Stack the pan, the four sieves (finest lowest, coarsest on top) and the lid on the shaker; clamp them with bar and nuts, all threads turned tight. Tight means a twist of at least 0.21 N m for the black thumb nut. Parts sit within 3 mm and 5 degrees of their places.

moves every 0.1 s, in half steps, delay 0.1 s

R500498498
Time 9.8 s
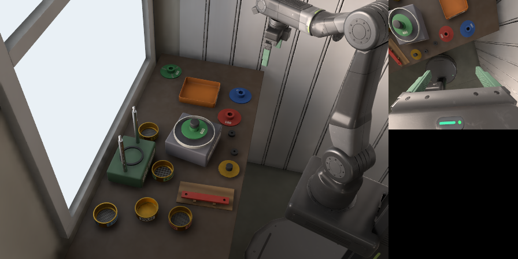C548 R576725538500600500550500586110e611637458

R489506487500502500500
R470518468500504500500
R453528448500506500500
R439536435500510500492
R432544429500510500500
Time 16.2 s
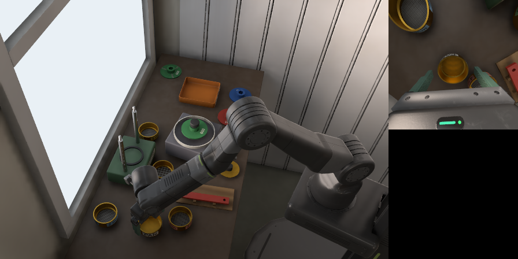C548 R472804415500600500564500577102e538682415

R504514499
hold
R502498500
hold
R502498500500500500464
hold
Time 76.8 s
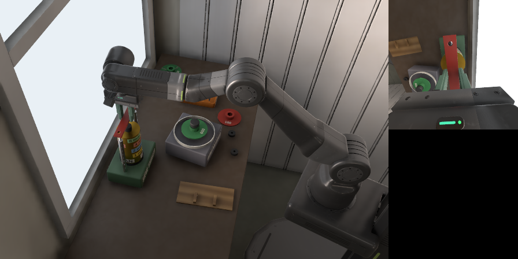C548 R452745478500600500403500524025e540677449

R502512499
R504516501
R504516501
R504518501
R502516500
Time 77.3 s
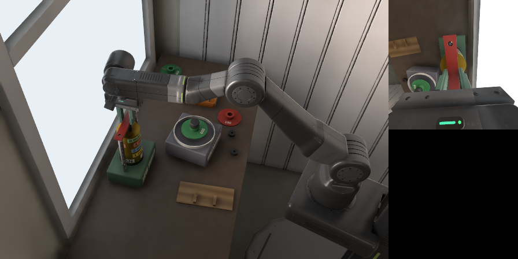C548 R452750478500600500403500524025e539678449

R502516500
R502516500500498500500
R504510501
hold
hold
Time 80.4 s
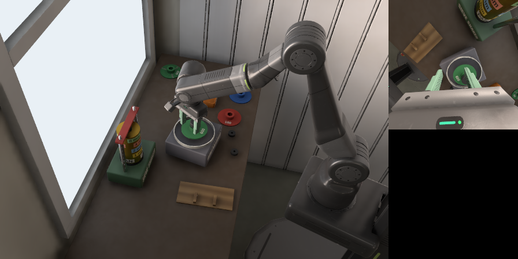C548 R509764485499600500433500574053e574648451

R595544524500528500500
R595544524500528500500
R597546525500528498500
R593550524500528498500
R588556520500528500500
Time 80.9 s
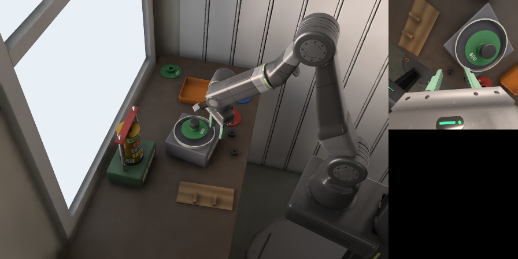C548 R532776491500600500451500587053e579646455

R578568518500528500500
R566578515500528498500
R545584510500522498500
R525582506502516500500
R512566503
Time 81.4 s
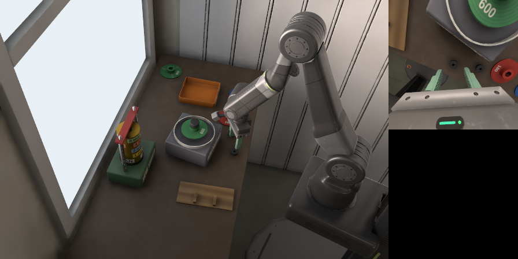C548 R548798495500600500474500597053e570654466

R504544501500502500500
R502520499
hold
hold
hold
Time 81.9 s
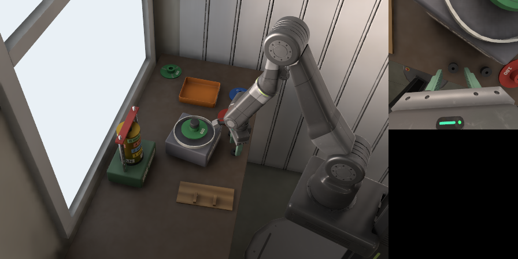C548 R549804495500600500475500597053e565658469

R500516500
R500532500
R500538498
R502530499
R502516499
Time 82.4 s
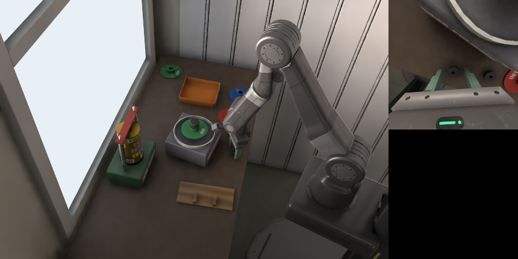C548 R549810495500600500475500597053e561662471

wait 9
R500500498
hold
hold
hold
R502498500500500500463
hold
hold
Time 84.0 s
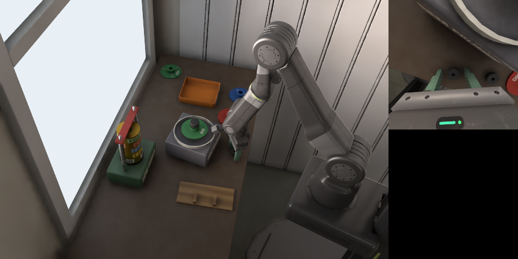C548 R549811495500600500475500597053e559664472

hold
hold
hold
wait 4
R500472498
R500440498500498500500
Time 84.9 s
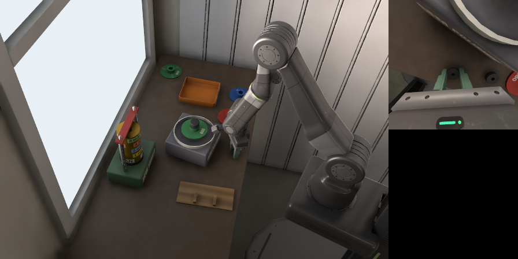C548 R549811495500600500475500597029e561662471

R500414498500494500500
R495402497500490500500
R481396492500482500500
R466400488500478500500
R449410482500476500500
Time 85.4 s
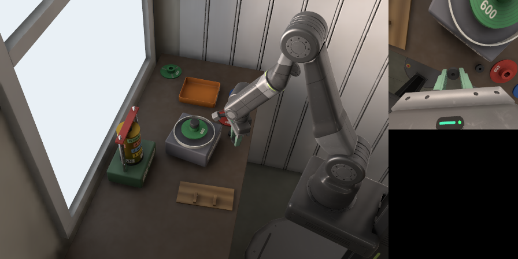C548 R546787494500600500465500594029e579647459

R438420477500476500500
R424434472500476500500
R415444470500478500500
R409454469500478500500
R409456469500476502500
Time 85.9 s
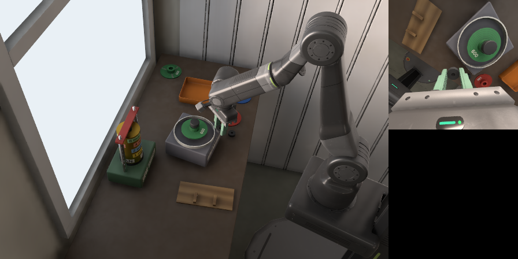C548 R529770488500600500448500585029e582644452

R409456469500476502500
R409456469500476500500
R409458469500476500500
R409458469500476502500
R409456469500476502500
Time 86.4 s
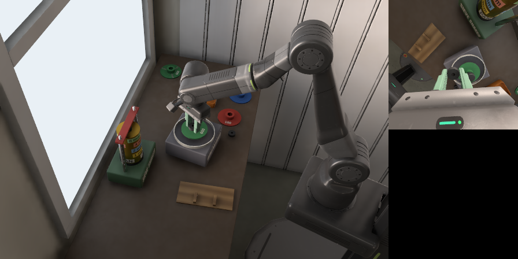C548 R504758480500600501431500572029e574648448

R409456469500478502500
R411456469500478500500
R411456469500476500500
R411456469500476502500
R409456469500476502500
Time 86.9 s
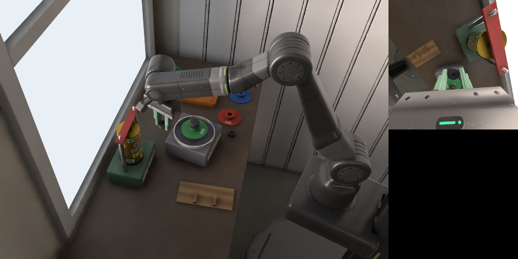C548 R477746471500600501415500553029e559657444

R409456469500478500500
R411460469500478500500
R418468471500478502500
R430478476498482501500
R451494482500488502500
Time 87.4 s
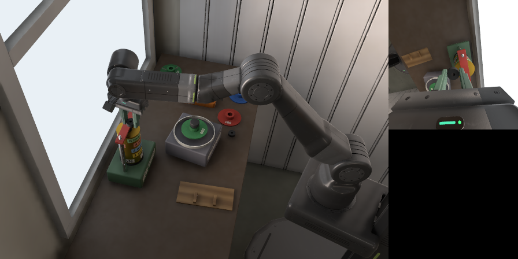C548 R455736464500600501407500536029e545670442

R473510492500494502500
R492508498
R500502502
R502498500500500500500
hold
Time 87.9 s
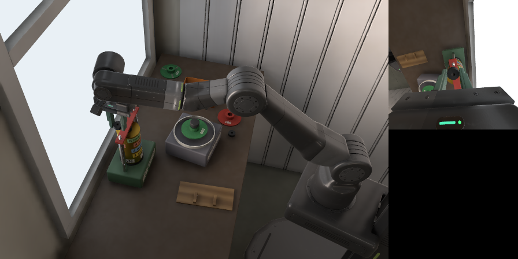C548 R448737461499600500405500531029e538678441

R504498501
hold
hold
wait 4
R503498503
hold
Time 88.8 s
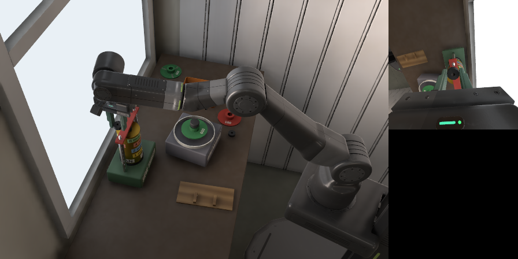C548 R448737461500600500405500531029e539678441

hold
hold
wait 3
R502520500
R502542500
R502546500
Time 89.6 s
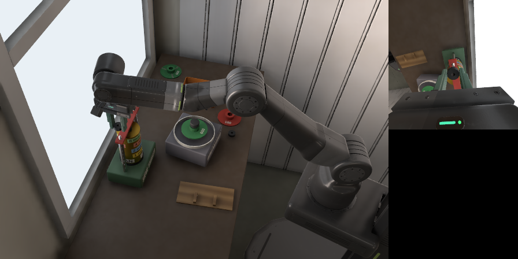C548 R448742461500600500405500531029e538678441

R504532501
R504522501
R504516501
R502514500
R502512500
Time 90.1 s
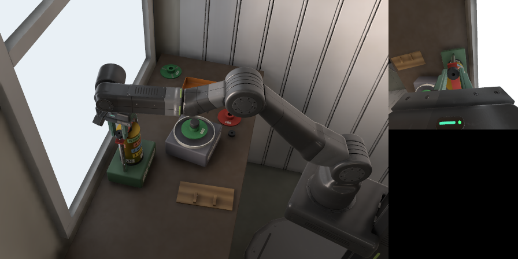C548 R448749461500600500405500531029e538679441

hold
hold
hold
R502500500500542500500
R502500500500584500500
R504500501500602502500
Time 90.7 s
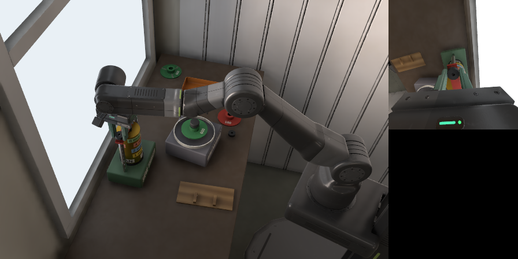C548 R448749461500600500413500549029e537679441

R504500501500604500500
R504500501500606500500
R502500500500606500500
R502500500500604500500
R502500500500604500500
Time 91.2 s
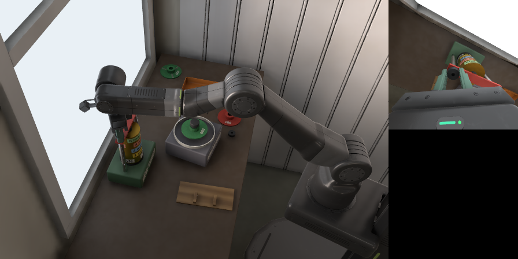C548 R448749461500600500481500598029e537679441

R502500500500604500500
R504500501500604500500
R504500501500604500500
R504500501500604500500
R504500501500604500500
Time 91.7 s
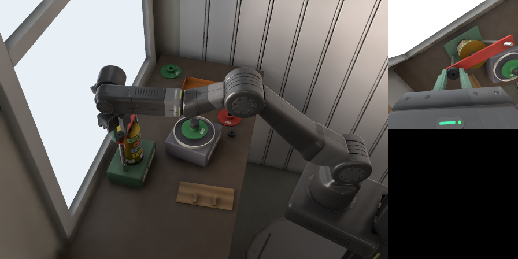C548 R448750461500600500569500573029e538679441

R504500501500604500500
R504500501500604500500
R504500501500604500500
R504500501500604500500
R504500501500604500500
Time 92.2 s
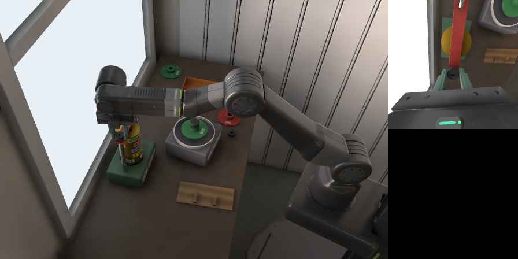C548 R448750461500600500599500486029e538679441

R504500501500604500500
R504500501500606500500
R504500501500606500500
R504500501500598500510
R504500501500562500500
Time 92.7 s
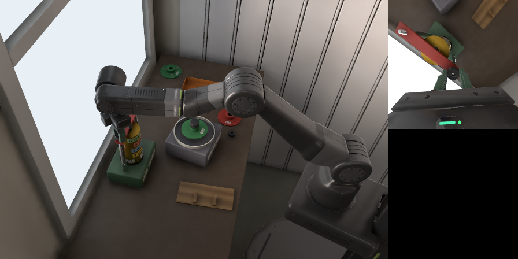C548 R448750461500600500537500407029e538679441

hold
hold
R502496500500492500500
R502496500500454500500
R502498500500412500500
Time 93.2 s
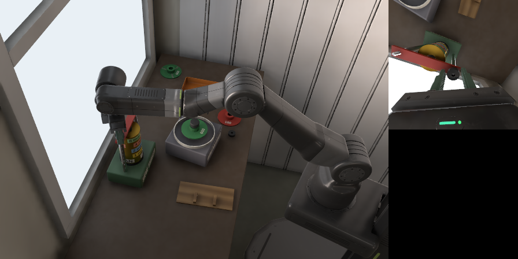C548 R448750461500600500521500402039e538679441

R502498500500392500500
R502498500500388500500
R504498501500388500500
R504498501500386500500
R502496500500386500500
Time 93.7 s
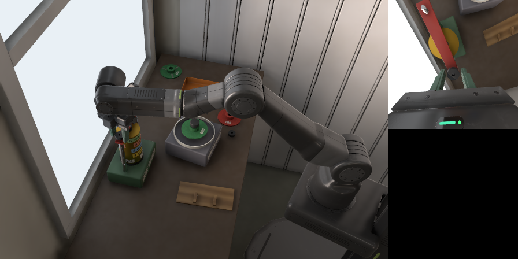C548 R448750461500600500591500458039e538679441

R502498500500388500500
R504498501500388500500
R504498501498388500500
R504498501500388500500
R501500502500388500500
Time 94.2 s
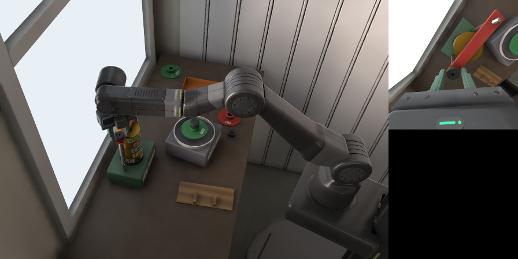C548 R448750461500600500576500564039e538679441

R502498500500386500500
R504498501500386500500
R504496501500388500500
R504496501500388500500
R502500500500388500500
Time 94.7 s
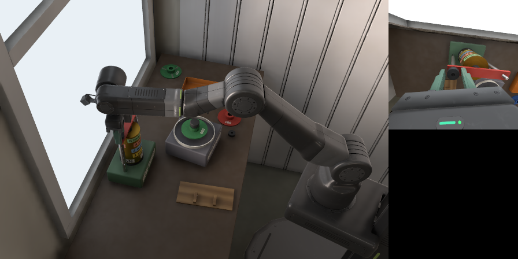C548 R448750462500600500494500600039e538679441

R502500500500388500500
R502498500500386500500
R502496500500386500500
R504496501500388500500
R504498501500388500500
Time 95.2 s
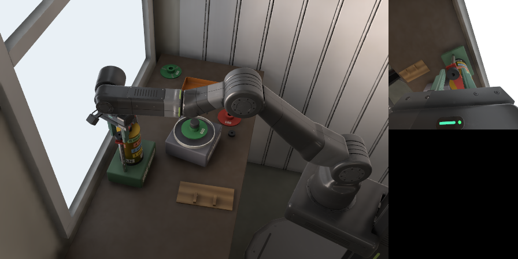C548 R447750462500600500407500536039e537679441

R502498500500388502500
R502498500500388502500
R504498501500388500500
R504498501500386500500
R502498500500386500500
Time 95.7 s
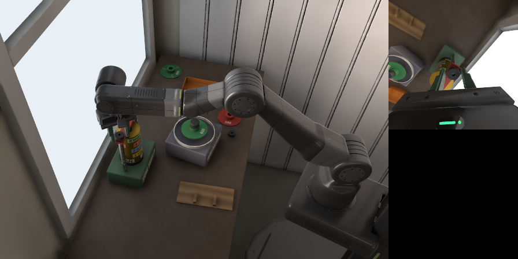C548 R448750462500600500421500439039e537679441

R502498500500396500500
R502498500500434500500
R504498501500474502500
hold
hold
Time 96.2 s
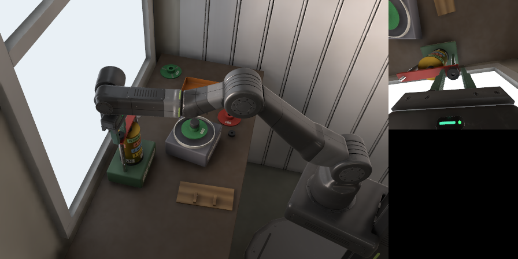C548 R447750461500600500470500405039e538679441

R502498500500500500477
hold
R504498501
hold
hold
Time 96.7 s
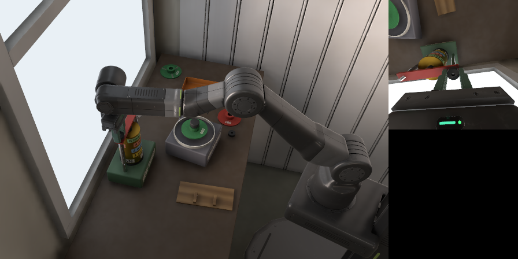C548 R447750461500600500471500404028e538679441

hold
R504498501500508500500
R504498501500546500500
R504498501500588500500
R504498501500610500500
R504498501500612500500
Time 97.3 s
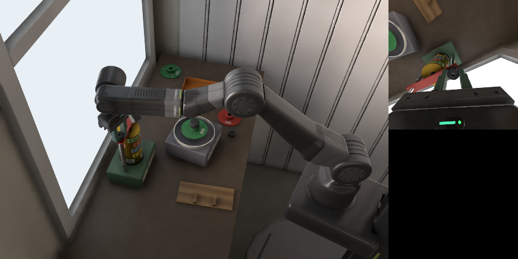C548 R448750462500600500426500433028e538679441

R504498501500612500500
R504498501500614500500
R504498501500614500500
R504498501500612500500
R504498501500612500500
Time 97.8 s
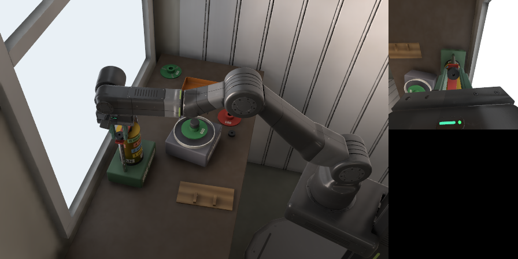C548 R448750462500600500404500529028e538679441

R504498501500614500500
R504498501500614500500
R504498501500612500500
R504498501500612500500
R504498501500614500500
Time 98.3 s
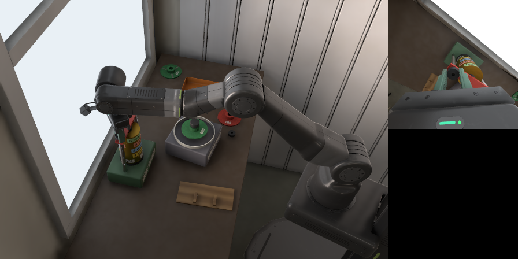C548 R448750461500600500476500597028e538679441

R504498501500614500500
R504498501500612500500
R504498501500612500500
R504498501500614500500
R504498501500614500500
